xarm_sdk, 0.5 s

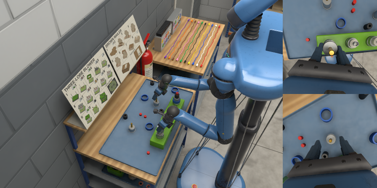R 533 -100 108, 33 -8 -94, -24 -97 0, 62. L 382 206 165, 33 -9 -94, -25 -97 0, 44. Base. Camera 41 1214 1557, 30 -63 -71, -91 -41 -2
right.set_servo_cartesian([532.9, -99.9, 108.0, -180.0, -20.2, -14.1])
right.set_gripper_position(559)
left.set_servo_cartesian([381.9, 206.4, 164.6, 179.9, -20.0, -14.4])
left.set_gripper_position(400)
base.move(0.0, 0.0, 0.0)

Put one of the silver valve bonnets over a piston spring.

right.set_servo_cartesian([532.7, -100.1, 108.0, -180.0, -20.2, -14.1])
left.set_servo_cartesian([381.5, 206.2, 154.1, 179.9, -20.1, -14.4])
left.set_gripper_position(340)
base.move(-0.1, 0.1, 0.0)
